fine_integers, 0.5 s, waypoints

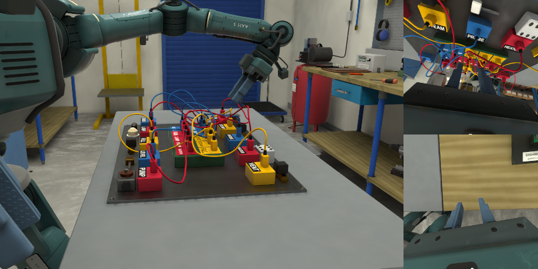R 330 -401 203, 38 18 -91, 42 -91 0, 36. L 457 407 157, -57 -13 -81, 27 -96 -4, 36. Base. Camera 486 -611 336, -12 95 -27, 99 12 0
33003,-40098,20252,-29124,-6382,-6454,3597,45662,40703,15696,29173,4131,-9458,3604,0,0,0

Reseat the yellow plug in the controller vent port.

32970,-40100,20321,-29123,-6381,-6451,3597,46186,40767,21848,29144,4080,-9496,8044,4,-4,-2
